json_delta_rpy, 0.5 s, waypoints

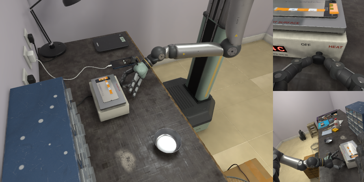R 565 -108 455, -4 99 -13, 96 0 -29, 126, tips 0 -75 145, 23 74 147, 0 74 147, -23 74 147. L 603 208 41, 87 11 -49, 8 -99 -9, 18, tips 0 18 145, 23 -97 134, 0 -17 146, -23 -93 137. Camera 799 899 734, -25 -64 -72, -93 36 0

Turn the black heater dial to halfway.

{"right": {"position": {"x": 0.0, "y": -0.3, "z": -0.2}}, "left": {"position": {"x": 0.2, "y": -2.6, "z": -1.3}, "rotation": {"roll": 20.6, "pitch": 0.0, "yaw": 0.2}, "grip": 0.01, "thumb": {"thumb_x": 0.0, "thumb_y": -4.3, "thumb_z": -1.1}, "index": {"index_x": 0.0, "index_y": 2.0, "index_z": 1.5}, "middle": {"middle_x": 0.0, "middle_y": 8.0, "middle_z": -2.8}, "ring": {"ring_x": 0.0, "ring_y": -4.2, "ring_z": -3.1}}}
